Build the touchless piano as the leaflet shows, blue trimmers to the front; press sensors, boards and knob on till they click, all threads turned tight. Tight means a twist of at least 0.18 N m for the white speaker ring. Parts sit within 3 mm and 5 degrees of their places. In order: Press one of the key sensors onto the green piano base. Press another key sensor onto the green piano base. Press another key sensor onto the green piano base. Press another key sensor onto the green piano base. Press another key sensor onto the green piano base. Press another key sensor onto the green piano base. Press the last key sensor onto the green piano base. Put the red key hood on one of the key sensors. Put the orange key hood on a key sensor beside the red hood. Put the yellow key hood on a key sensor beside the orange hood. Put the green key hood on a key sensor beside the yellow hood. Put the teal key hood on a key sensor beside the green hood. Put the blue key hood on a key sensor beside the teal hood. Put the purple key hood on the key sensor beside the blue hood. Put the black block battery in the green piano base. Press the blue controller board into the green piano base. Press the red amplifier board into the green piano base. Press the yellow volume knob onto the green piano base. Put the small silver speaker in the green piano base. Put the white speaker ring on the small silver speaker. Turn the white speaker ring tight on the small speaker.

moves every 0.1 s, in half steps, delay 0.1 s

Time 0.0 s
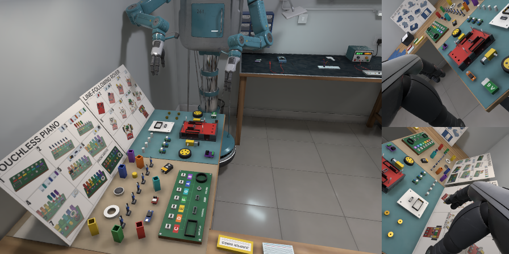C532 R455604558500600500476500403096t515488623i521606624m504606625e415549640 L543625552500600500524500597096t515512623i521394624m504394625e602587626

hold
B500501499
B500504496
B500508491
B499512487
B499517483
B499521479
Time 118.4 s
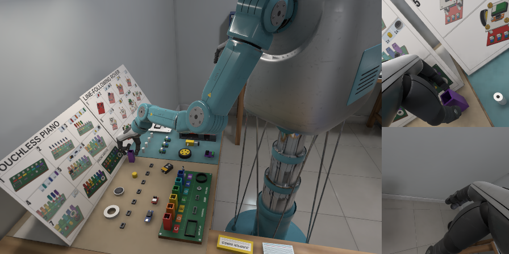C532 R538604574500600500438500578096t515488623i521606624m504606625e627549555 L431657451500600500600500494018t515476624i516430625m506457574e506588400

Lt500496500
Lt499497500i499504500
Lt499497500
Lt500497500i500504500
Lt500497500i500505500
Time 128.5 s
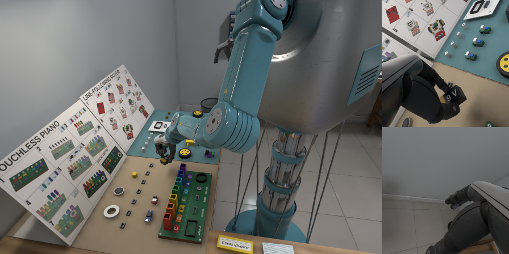C532 R538605574500600500438500578096t515488623i521606624m504606625e627549555 L471647430500600500582500442011t515472624i516436625m507456564e520567354

L539486388500476500500
L540496383500478500500
L541500382500478500500
L540500383500478500500
L541500384500478500500e617474500
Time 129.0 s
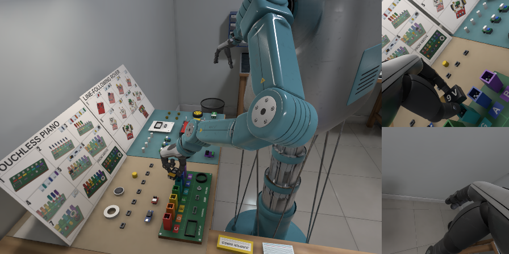C532 R538605574500600500438500578096t515488623i521606624m504606625e627549555 L482644401500600501592500460011t516472625i516436625m507455563e543554343

L541500384498478501500e644498529
L541502384498476501500e639510548
L536518395498478501500e590510543
L530546413498484501500e531512522
L518560441500490500500e499516508
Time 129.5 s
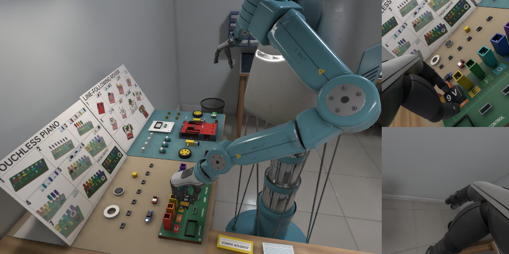C532 R538604574500600500438500578096t515488623i521606624m504606625e627549555 L492647371499600501598501479011t516472625i516436625m507455563e569554350

L510554473e488522507
L502534493e489518506
L500514500497500500500e495510504
L500502500
hold
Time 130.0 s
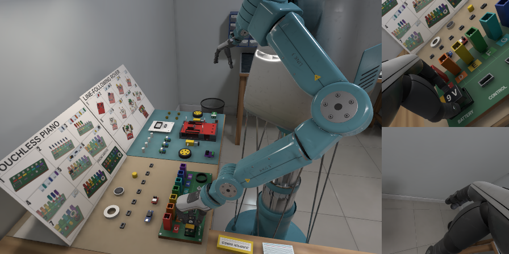C532 R538605574500600500438500578096t515488623i521606624m504606625e627549555 L494656366500600500598500482011t516472625i516436625m507455563e567557351

hold
L501502502496498501500
L501506502493498500500
L501510502
L500514500497500500500
